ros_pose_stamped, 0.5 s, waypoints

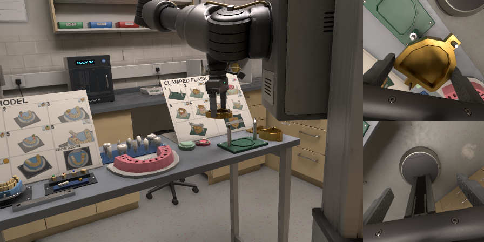R 296 -111 341, 0 0 -100, 0 -100 0, 110. L 416 282 159, 0 0 -100, -93 38 0, 94. Base. Camera -603 311 380, 96 11 -24, 10 -99 -6
right_pose: {position: {x: 0.2964, y: -0.1114, z: 0.3407}, orientation: {x: 1.000, y: -0.001, z: 0.000, w: 0.000}}
right_gripper: {position: 0.1100}
left_pose: {position: {x: 0.4162, y: 0.2825, z: 0.1585}, orientation: {x: 0.559, y: -0.829, z: 0.000, w: 0.001}}
left_gripper: {position: 0.0943}
base: {forward: 0.0000, left: 0.0000, turn_left: 0.000}

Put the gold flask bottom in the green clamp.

right_pose: {position: {x: 0.2961, y: -0.1125, z: 0.3407}, orientation: {x: 1.000, y: -0.001, z: 0.000, w: -0.001}}
left_pose: {position: {x: 0.4720, y: 0.1998, z: 0.1444}, orientation: {x: 0.516, y: -0.857, z: -0.001, w: 0.001}}
left_gripper: {position: 0.0843}
